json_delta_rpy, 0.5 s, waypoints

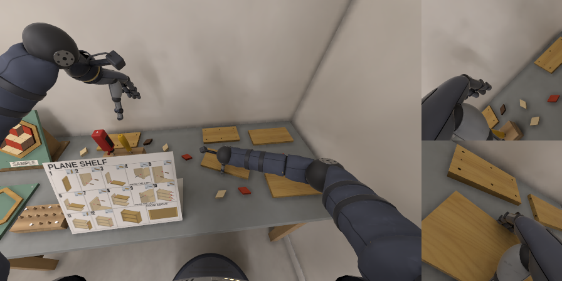R 585 -74 10, -3 1 -100, 95 -31 -3, 96, tips 15 -12 121, 21 118 115, 4 119 116, -13 119 114, -28 114 95. L 550 268 392, 0 0 -100, -100 10 0, 96, tips 15 12 123, 21 -106 124, 4 -106 125, -13 -107 122, -28 -104 102. Base. Head 0 47. Camera 130 0 675, 68 0 -73, 0 -100 0

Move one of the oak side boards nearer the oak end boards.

{"right": {"position": {"x": 0.9, "y": 0.0, "z": 8.2}, "rotation": {"roll": 0.0, "pitch": 0.1, "yaw": -0.1}, "thumb": {"thumb_x": 1.0, "thumb_y": 20.2, "thumb_z": 3.6}, "index": {"index_x": -0.1, "index_y": -13.0, "index_z": 4.9}, "middle": {"middle_x": 0.0, "middle_y": -4.2, "middle_z": 1.5}, "ring": {"ring_x": 0.0, "ring_y": -2.9, "ring_z": 0.9}, "little": {"little_x": 0.0, "little_y": -1.0, "little_z": 1.0}}, "left": {"position": {"x": 0.2, "y": 0.1, "z": -0.1}}, "head": {"pan": -0.1, "tilt": 0.0}}
